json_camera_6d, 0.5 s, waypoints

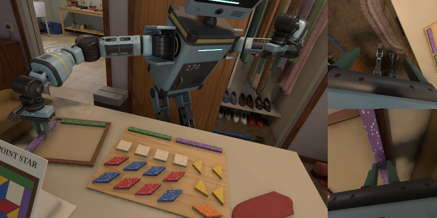R -503 93 761, -11 82 55, -99 -11 -4, 23. L 495 -189 882, -11 84 52, -85 19 -49, 110. Base. Camera 1362, 11 -84 -53
{"right": {"position": [-0.503, 0.093, 0.761], "rotation": [-0.023, 0.555, -0.831, -0.993, -0.106, -0.044], "gripper": 0.023}, "left": {"position": [0.495, -0.189, 0.882], "rotation": [0.516, 0.500, -0.695, -0.849, 0.192, -0.492], "gripper": 0.110}, "base": [0.000, 0.000, 0.000]}

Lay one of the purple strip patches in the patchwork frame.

{"right": {"position": [-0.503, 0.084, 0.776], "rotation": [-0.022, 0.556, -0.831, -0.993, -0.106, -0.044], "gripper": 0.020}, "left": {"position": [0.495, -0.189, 0.882], "rotation": [0.516, 0.502, -0.694, -0.849, 0.194, -0.491], "gripper": 0.110}, "base": [0.000, 0.000, 0.000]}
